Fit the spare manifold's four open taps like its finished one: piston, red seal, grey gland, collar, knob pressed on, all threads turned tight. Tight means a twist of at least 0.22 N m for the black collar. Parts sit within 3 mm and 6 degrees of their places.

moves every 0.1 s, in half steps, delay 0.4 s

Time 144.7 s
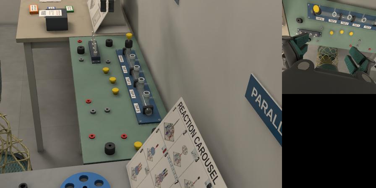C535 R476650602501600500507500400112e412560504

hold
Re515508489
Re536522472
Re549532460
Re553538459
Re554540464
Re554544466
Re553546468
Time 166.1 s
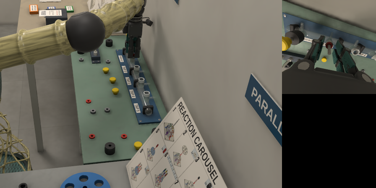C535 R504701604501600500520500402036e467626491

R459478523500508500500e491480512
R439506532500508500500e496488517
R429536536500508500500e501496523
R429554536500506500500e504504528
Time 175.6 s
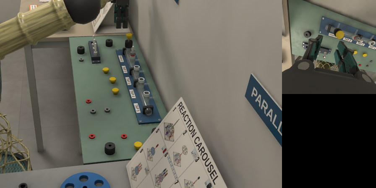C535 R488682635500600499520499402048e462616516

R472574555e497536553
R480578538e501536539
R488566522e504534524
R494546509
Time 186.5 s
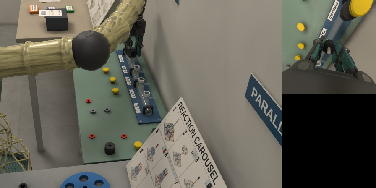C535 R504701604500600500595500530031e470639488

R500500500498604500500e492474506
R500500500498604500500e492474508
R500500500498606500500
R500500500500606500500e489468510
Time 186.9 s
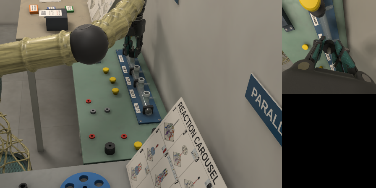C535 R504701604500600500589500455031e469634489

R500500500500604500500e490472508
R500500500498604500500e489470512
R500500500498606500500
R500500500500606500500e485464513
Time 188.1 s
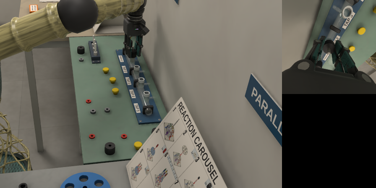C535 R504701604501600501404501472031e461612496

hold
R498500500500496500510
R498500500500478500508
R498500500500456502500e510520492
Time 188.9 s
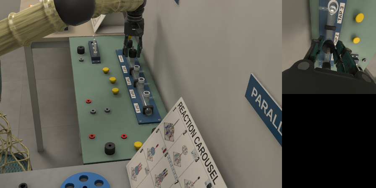C535 R504701604501600500400501495039e459609497

R500500500500394500500e515536487
R500500500500394500500e515536489
R500500500500396500500
R500502502500396500500e512534493
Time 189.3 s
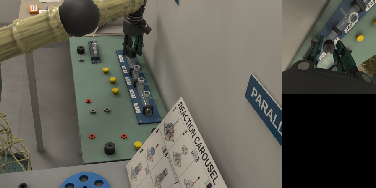C535 R504701604500600500423500436039e463617494

R500498502500396500500e512536493
R500500500500396500500
R500500500500394500500e510528494
R500500500500394500500e510532492
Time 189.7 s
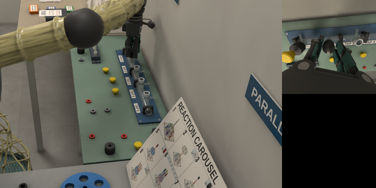C535 R504701604500600500483500401039e466624491

R500502500500396500500e509530496
R500500500500396500500e507526496
R498498501500396500500e507524498
R500500500500398500500e507524498
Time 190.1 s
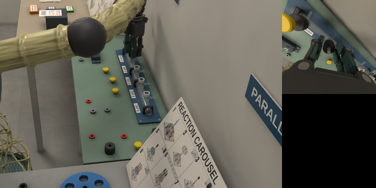C535 R504701604500600500566500425039e468631489

R500502500500402500500
R500500500500418500500e504518499
R498498501500444500487
R500500502500492500500
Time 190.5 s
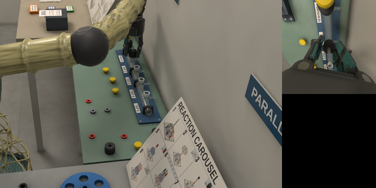C535 R504701604500600500600500495039e470637488

R500500500500536500500e498490501
R498500500500570500500e498488501
R498500500500592500500e496484501
R498500500500602500500e495480503
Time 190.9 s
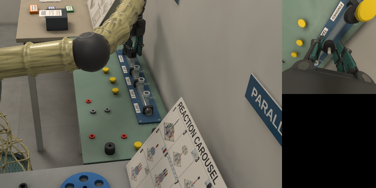C535 R504701604500600500585500552038e471641488

R500500500498604500500
R500500500498604500500e493474504
R500500500500604500500
R500500500500606500500e492474506
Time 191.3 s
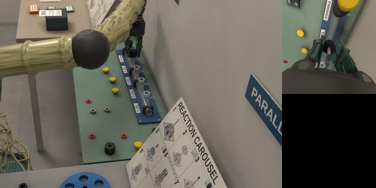C535 R504701604500600500600500509031e470638488

R500500500498606500500e492474506
R500500500500604500500e492472508
R500500500500604500500e489468510
R500500500498606500500e489468512
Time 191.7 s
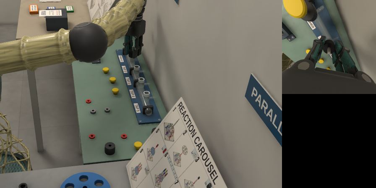C535 R504701604500600500576500436031e469632489

R500500500498606500500
R500500500500604500500e487466511
R498500500498604500500e487470511
R498500500498606500500
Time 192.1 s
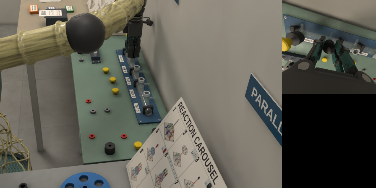C535 R504701604500600500507500400031e467626490

R498500500500606500500e484462517
R498500500498600501500
R498500500500580502500e486472515
R498500500498552500510
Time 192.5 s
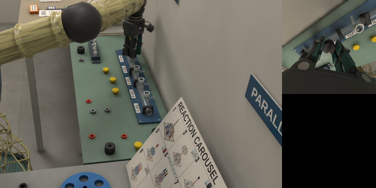C535 R504701604501600500434501425031e464619493

R498500500498506500508
R500500500500460502500e511520490
R500500498500424502500e519538482
R502500499500404500500
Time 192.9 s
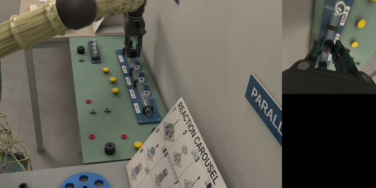C535 R504701604501600501401501488031e460611496

R500500502500396500500e516538483
R497500503500394500500
R500502500500396500500e516538485
R500500500500396500500
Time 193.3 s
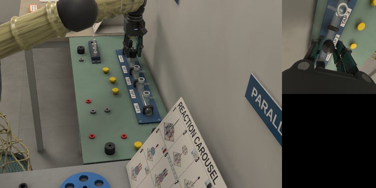C535 R504702604500600500406500466039e462614495

R500500500500396500500e513536489
R500500500500396502500
R500500500500394502500e512534493
R500498500500394500500
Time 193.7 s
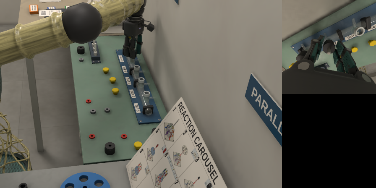C535 R504702604501600500449500414039e465622492

R500500500500396500500e508528492
R498500500500396500500e510532494
R500500500500396500500e508530494
R500500502500396500500
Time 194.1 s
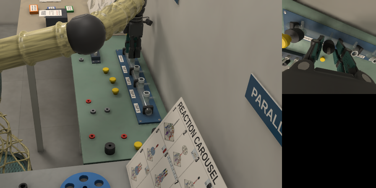C535 R504702604500600500536500407039e468629490

R500500502500396500500e507524498
R500500502500398500500
R500502500500404500500e505524495
R500498500500422500500
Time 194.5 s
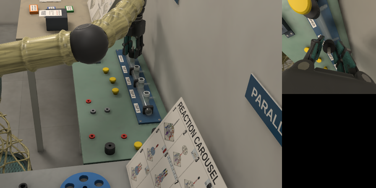C535 R504702604500600500592500460039e469635488

R498500500500446500500
R500500500500474500500e502508499
hold
R500500500
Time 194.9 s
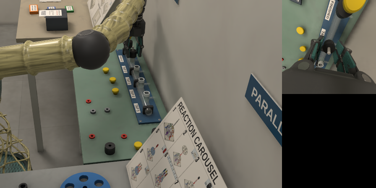C535 R504702604501600500594499535039e471640488

R500498502500500500500
hold
R500500500
R500500500500508500487
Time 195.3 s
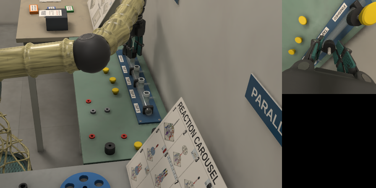C535 R504702604500600500582500557039e471642488

R500500500500528500500
R498500500500550500500e498490501
R498500500500576500500e498490501
R498500500500594500500
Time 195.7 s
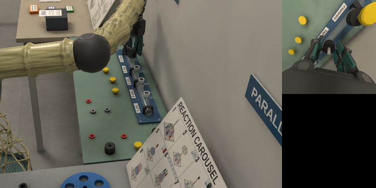C535 R504702604500600500582500557039e471642488

R498500500500602500494e495476505
R500500500498604500500e495480505
R500500500498604500500
R500500500500604500500e492472506
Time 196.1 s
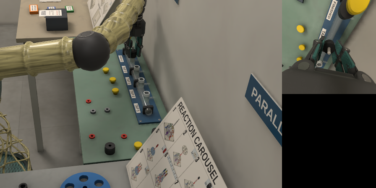C535 R504702604500600500597500524031e471640488

R500500500500604500500e493478502
R500500500498606500500e492474506
R500500500498606500500
R500500500500606500500e490470508
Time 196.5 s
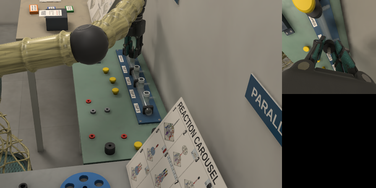C535 R504702604500600500586500448031e469634489

R500500500498604500500e490474508
R500500500500604500500
R500500500500606500500e487464511
R500500500498606500500e486468513
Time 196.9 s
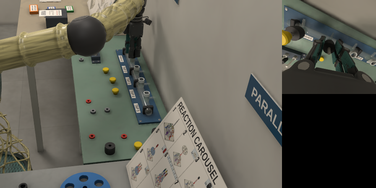C535 R504702604500600500532500405031e467628490

R500500500498604500500
R498500500498604500500e484464517
R498500500498598500500
R498500500500578502500e486472515
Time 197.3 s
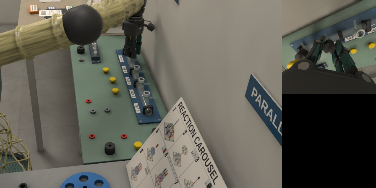C535 R504702604500600500446501416031e465621492

R498500500500544502510
R498500500500496502508
R499500498500452500500e513522491
R500500500500418500500
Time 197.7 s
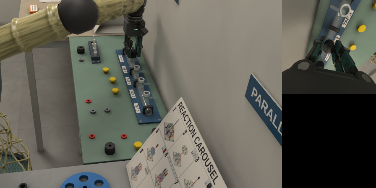C535 R504702604501600500403501478031e461613495

R500502500500400500500e518538486
R500500502500396500500e518540486
R500500500500396500500e518540486
R502498500500396500500e515536489
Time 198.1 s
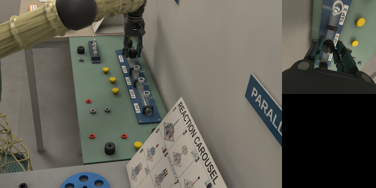C535 R504702604500600500401500486039e461613495

R500500500500394500500e513534491
R500500500500394500500e512534493
R498500500500396500500e512532493
R500500500500396500500e510530492
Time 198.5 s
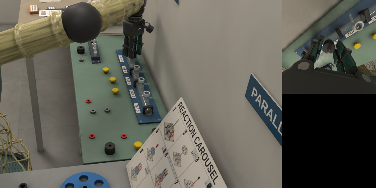C535 R504702604501600500444501417039e465621492

R500500500500396500500e509528496
R500500502500396500500e509530496
R500500500500394500500
R500500500500394500500e507526496
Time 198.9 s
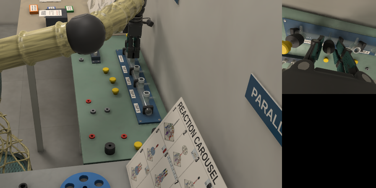C535 R504702604500600500511500401039e467629490

R498500500500396500500e507528496
R500500502500398500500e507526498
R500500502500398500500
R500500502500408500500e504518499
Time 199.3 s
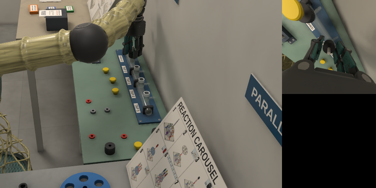C535 R504702604500600500584500446039e469634489

R498500500500428500500
R500500500500462500487
R500498500500508500500e500500500
R498500500500550500500e499496498
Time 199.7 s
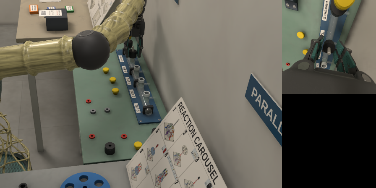C535 R504702604500600500598500522039e471639488

R500500500500582500500e496486499
R500500500500598500500e495480503
R498500500498602500500e495480503
R498500500498604500500
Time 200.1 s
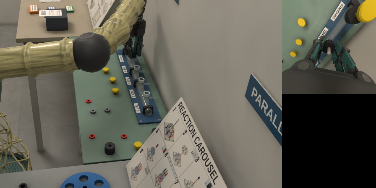C535 R504702604500600500588500548031e471641488

R498500500500604500500e493472504
R500500500498604500500e493476504
R500500500498606500500e492474506
R498500500500606500500
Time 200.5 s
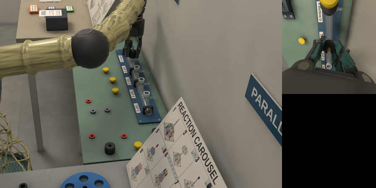C535 R504702604500600500598500482031e470638488

R498500500500604500500e490468508
R498500500498604500500e492474508
R498500500498606500500
R498502500498606500500e487466511
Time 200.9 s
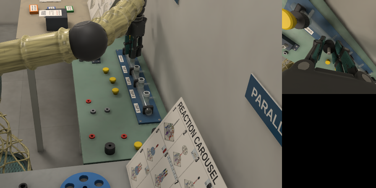C535 R504702604500600500564500423031e469632489

R498502500498604500500e489472512
R498502500498604500500
R498502500498606501500e486464517
R498502500498606501500e486468515
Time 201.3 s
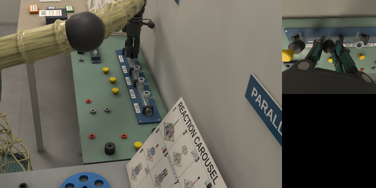C535 R504702604500600500479501402031e466625491

R498502500500592502500
R498502500498572501500e486474513
R498502500498546500500
R498502500498520500500
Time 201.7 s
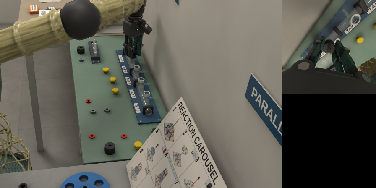C535 R504702604501600500415501447031e463617493

hold
hold
R500500500500500500500
hold
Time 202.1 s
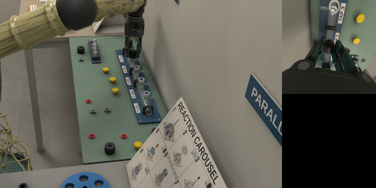C535 R504702604501600500400501499031e460612496

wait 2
R500500500500476500510
R498500500500450500508e511520490
R498500500500424502500
R500502500500404502500e518538486
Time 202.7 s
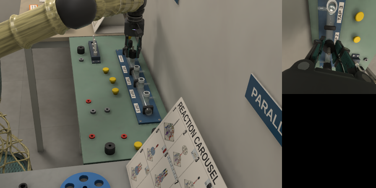C535 R504702604501600500400501502031e460611496

R500500502500396500500e518542484
R500502500500396500500
R500500500500396500500e514534487
R500498500500396500500e514538487
